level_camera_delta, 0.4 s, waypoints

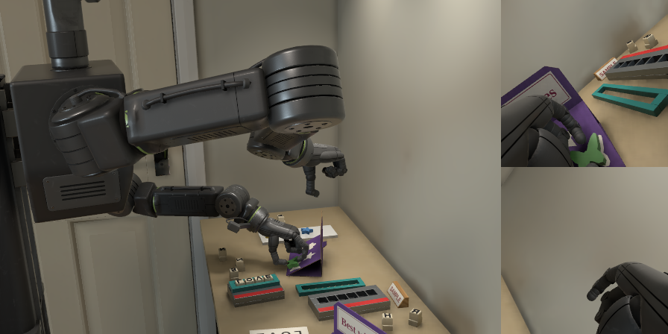R 139 355 1056, 29 93 23, 74 -37 56, 40, tips 13 3 97, 13 76 98, 5 37 62, -9 34 56, -18 33 50. L 73 588 1185, 27 94 -21, -94 30 16, 14, tips 15 -21 91, 15 -57 92, 5 -38 53, -9 -36 47, -18 -35 43. Base. Camera 1408, -1 28 96, 100 4 0

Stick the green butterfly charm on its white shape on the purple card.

R500500500500500500499t500500501i500500500m500500500r500500500l500500500 L502508498500501500486t501492496i501509496m500500500r500500500l500500500 B500500500
